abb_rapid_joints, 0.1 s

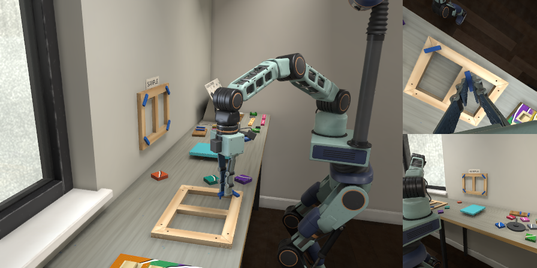R joints -58 59 14 49 -12 73 15, 329 599 912, -1 0 -100, -80 59 1, 13. Torso joints 333. Base. Camera 80 1507 1362, 33 -90 -28, -94 -35 1
MoveAbsJ [-57.7,59.4,13.7,48.8,-11.7,73.1,14.7], vmax, fine, tool0;
g_MoveTo 12.7;
Set_torso [333.3];
Set_base [0.0,0.0,0.0];

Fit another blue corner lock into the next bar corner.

MoveAbsJ [-57.6,59.3,13.7,48.9,-11.7,73.0,14.7], vmax, fine, tool0;
g_MoveTo 6.9;
Set_base [-6.9,31.5,0.0];
